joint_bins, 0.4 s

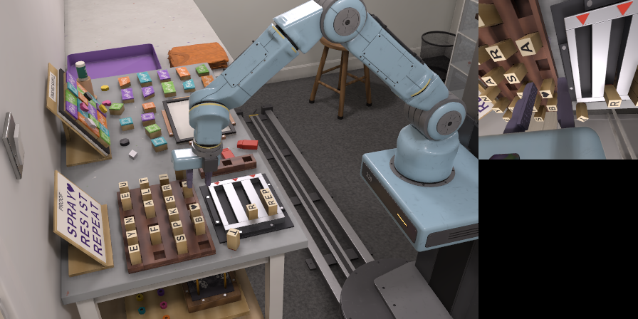R joints -2 40 0 88 -19 53 -100, 647 10 70, 10 -6 -99, -99 -3 -10, 31. Torso joints 505. Base. Camera 779 939 794, -18 -79 -58, -97 25 -3

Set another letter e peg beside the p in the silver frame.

133 169 126 44 114 164 110 112 128 128 128 128
